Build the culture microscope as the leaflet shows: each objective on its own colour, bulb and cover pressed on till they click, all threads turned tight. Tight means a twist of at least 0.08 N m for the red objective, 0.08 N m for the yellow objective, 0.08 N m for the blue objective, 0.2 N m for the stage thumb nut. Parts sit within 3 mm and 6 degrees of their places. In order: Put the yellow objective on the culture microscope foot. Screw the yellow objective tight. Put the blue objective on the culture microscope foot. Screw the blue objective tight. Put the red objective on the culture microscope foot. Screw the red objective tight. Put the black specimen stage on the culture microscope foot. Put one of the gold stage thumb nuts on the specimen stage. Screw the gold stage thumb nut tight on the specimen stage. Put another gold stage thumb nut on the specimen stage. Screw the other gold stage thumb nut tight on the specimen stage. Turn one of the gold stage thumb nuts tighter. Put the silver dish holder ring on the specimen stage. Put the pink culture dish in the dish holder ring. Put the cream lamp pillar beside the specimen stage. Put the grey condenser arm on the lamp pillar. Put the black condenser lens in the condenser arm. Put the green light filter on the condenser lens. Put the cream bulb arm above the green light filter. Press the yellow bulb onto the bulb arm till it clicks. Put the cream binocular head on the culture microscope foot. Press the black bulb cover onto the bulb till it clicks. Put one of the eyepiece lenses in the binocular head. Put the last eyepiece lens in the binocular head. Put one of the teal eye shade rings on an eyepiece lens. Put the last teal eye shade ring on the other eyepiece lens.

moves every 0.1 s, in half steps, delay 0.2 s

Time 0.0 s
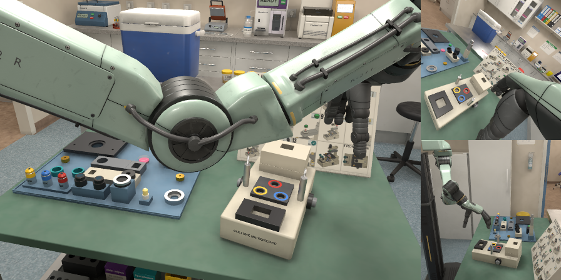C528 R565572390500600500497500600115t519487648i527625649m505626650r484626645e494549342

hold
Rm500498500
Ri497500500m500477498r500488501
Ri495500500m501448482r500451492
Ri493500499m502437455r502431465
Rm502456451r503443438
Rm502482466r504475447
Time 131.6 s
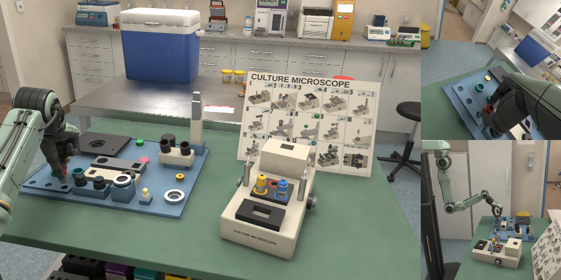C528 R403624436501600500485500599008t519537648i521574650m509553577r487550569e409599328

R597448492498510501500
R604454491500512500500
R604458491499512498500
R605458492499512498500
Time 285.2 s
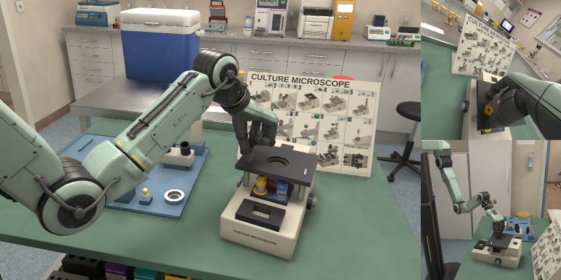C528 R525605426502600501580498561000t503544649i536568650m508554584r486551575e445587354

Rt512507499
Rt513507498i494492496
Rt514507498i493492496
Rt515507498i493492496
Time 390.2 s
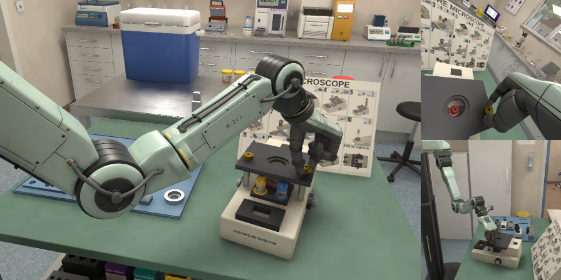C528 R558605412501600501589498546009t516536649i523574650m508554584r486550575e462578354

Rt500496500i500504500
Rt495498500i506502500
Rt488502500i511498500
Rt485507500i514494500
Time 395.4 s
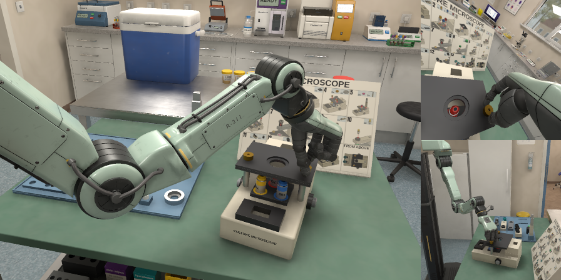C528 R558604412501600501589498545000t505543648i534569650m508554584r486550575e462578354

Rt511504499i493496498
Rt511505499i493496498
Rt511506498i495494498
Ri496493498
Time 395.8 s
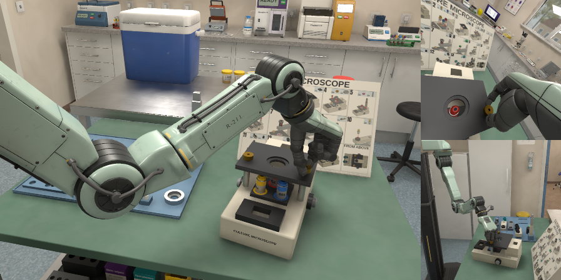C528 R558604412501600501589498546007t511538648i527573651m508554584r486550575e462578354

Rt504500500i497501500
Rt502497500i499504500
Rt501496500i500504500
Rt497498499i505502499
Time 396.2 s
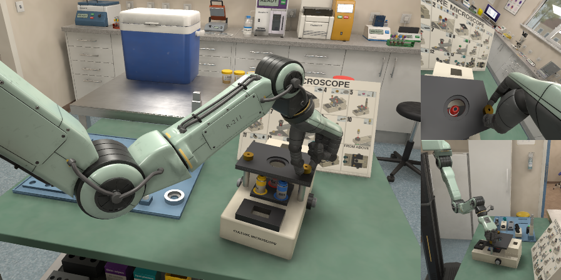C528 R558605412501600501589498546011t518535649i521576651m508554584r486550575e462578354

Rt490501500i510499500
Rt486506500i514495500
Rt487509500i512492500
Rt494509499i506492499
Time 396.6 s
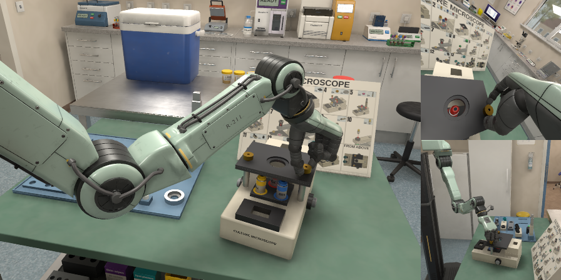C528 R558605412501600501589498545013t511533648i529577650m508554584r486550575e462578354

Rt501508500i499492499
Rt506508499i495492498
Rt508505500i495494499
hold
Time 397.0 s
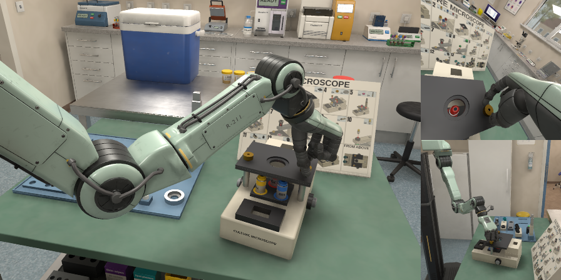C528 R558605412501600501589498545000t503543648i536568650m508554584r486550575e462578354

Rt507504500i496496499
Rt508503499i495497498
Rt510503499i494497498
Rt511503499i493497498
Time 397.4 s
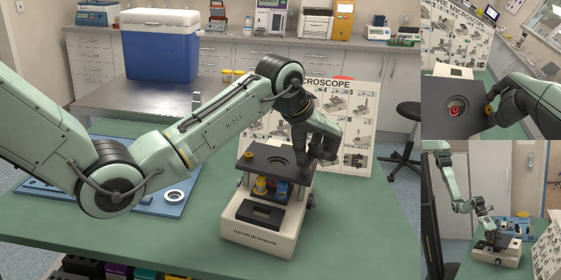C528 R558604412501600501589498546000t505542648i533569651m508554584r486550575e462578354

Rt512504499i494496498
Rt511506498i494495497
Rt510507498i496494498
Rt505500500i496500500
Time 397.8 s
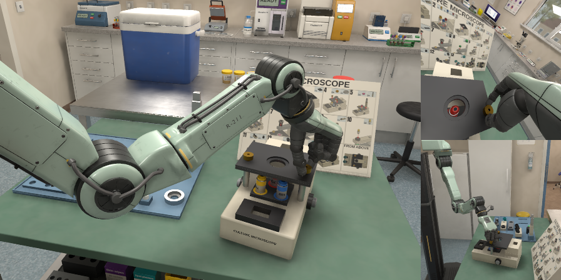C528 R558605412501600501589498546008t513537649i525574651m508554584r486550575e462578354

Rt503498500i498502500
Rt502496499i500504499
Rt499497499i503503499
Rt492500500i508501500
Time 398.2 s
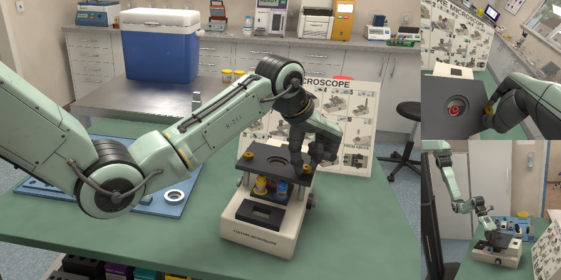C528 R558605412501600501589498546011t518534649i521576650m508554584r486550575e462578354

Rt486504500i512496500
Rt485508500i513492500
Rt491509500i508492500
Rt499508500i502493500
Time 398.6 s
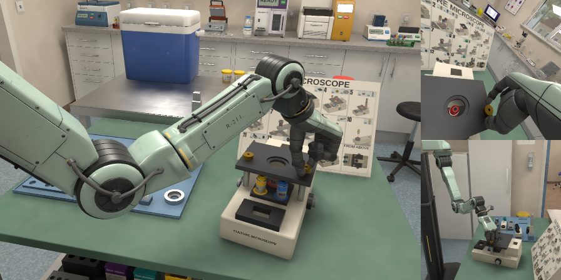C528 R558605412501600501589498545011t508535648i532576650m508554584r486550575e462578354

Rt505509500i496492499
Rt507508499i495492498
Rt507504500i496495499
Rt507503499i496496498
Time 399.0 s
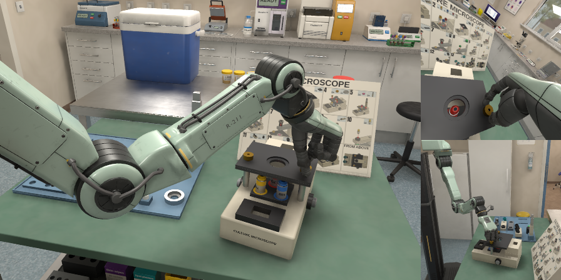C528 R558604412501600501589498545000t504544649i535568650m508554584r486550575e462578354

Rt508503499i496496498
Rt509503499i495497498
Rt510503499i494497498
Rt511504499i493496498
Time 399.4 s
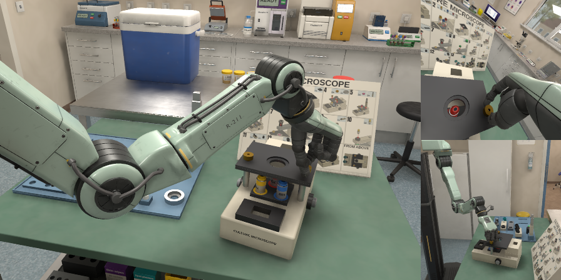C528 R558605412501600501589498546001t506541648i532570650m508554584r486550575e462578354

Rt512505499i494495498
Rt511506498i495494498
hold
Rt504499499i498501499
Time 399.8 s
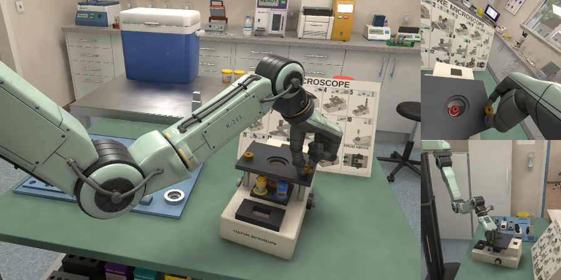C528 R558605412501600501589498546008t514536649i524574650m508554584r486550575e462578354

Rt501497500i499504500
Rt500497500i500504500
Rt495498500i505502500
Rt489502500i511498500
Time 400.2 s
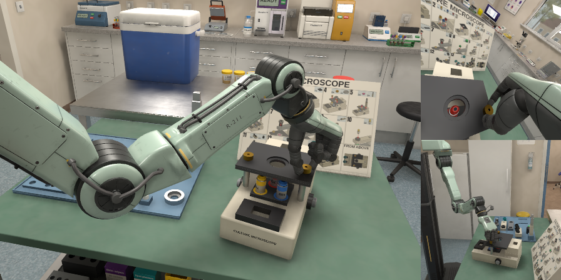C528 R558605412501600501589498546013t519534648i521577650m508554584r486550575e462578354

Rt485507500i514494500
Rt487509500i511492500
Rt495508499i504492499
Rt503508499i498492498
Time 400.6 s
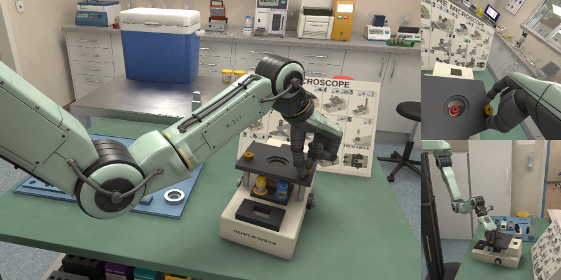C528 R558605412501600501589498545008t505537649i535574650m508554584r486550575e462578354

Rt508508499i495492498
Rt508505500
Rt507504500i496495499
Rt508503500i496496499
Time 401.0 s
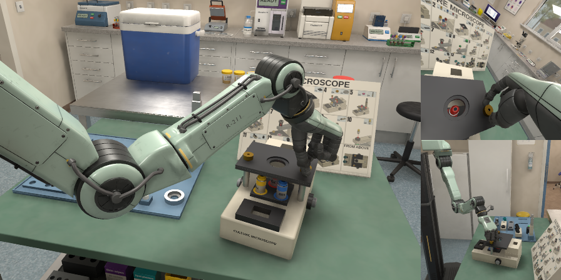C528 R558604412501600501589498545000t504543648i535568650m508554584r486550575e462578354

Rt509503499i495497498
Rt510503499i494497498
Rt511503499i493496498
Rt512504499i494496498
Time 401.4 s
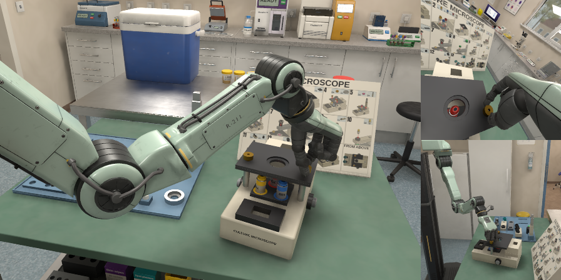C528 R558604412501600501589498546002t507541648i532570650m508554584r486550575e462578354

Rt511506499i494495498
Rt510507498
Rt505500500i497500500
Rt503497499i499503499
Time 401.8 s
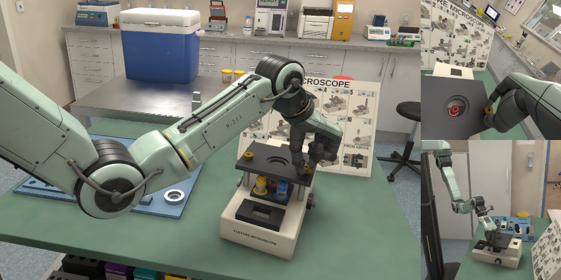C528 R558604412501600501589498546009t515536649i523574650m508554584r486550575e462578354

Rt501496499i500504499
Rt497498500i503503500
Rt490501500i508500500
Rt486505500i513495500
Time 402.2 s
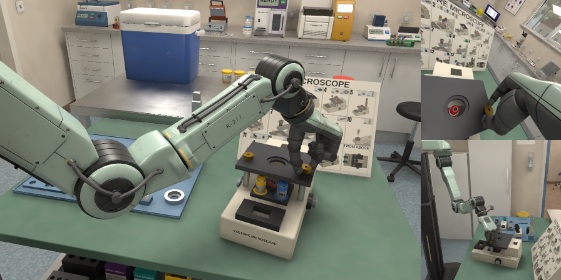C528 R558605412501600501589498545014t519533648i522578650m508554584r486550575e462578354

Rt486508500i513492500
Rt492508500i507492500
Rt500509500i500492499
Rt506509499i495492498
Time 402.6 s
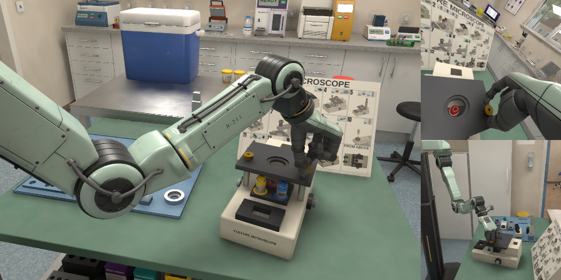C528 R558605412501600501589498545006t503538648i537572650m508554584r486550575e462578354

Rt507508499i495492498
Rt507504500i496495499
Rt507503500i496496499
Rt509503499i496497498
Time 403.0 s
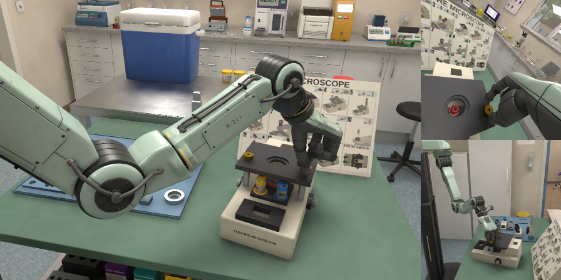C528 R558605412501600501589498545000t504544648i535568650m508554584r486550575e462578354

R499502498t510503499i495497498
Rt511503499i494497498
Rt511504499i493496498
Rt511505499i493495498
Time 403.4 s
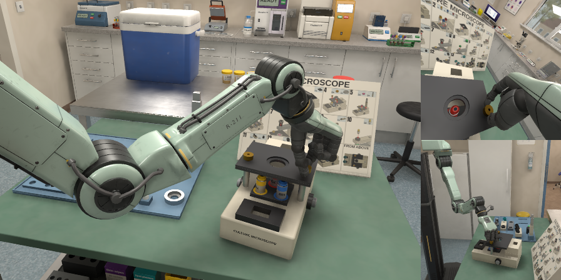C528 R558605412501600501589498546004t509539648i530572650m508554584r486550575e462579354

R500500500t510506498i495493498
Rt508507498i497493498
Rt503499499i498501499
Rt502496499i500504499
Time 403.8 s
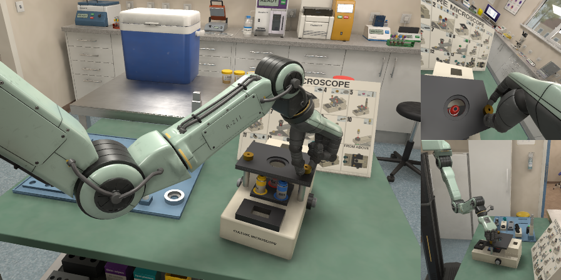C528 R558605412501600501589498546009t517536649i522575651m508554584r486550575e462579354

Rt500496500i502504500
Rt494499500i507502500
Rt487503500i512497500
Rt485508500i514493500
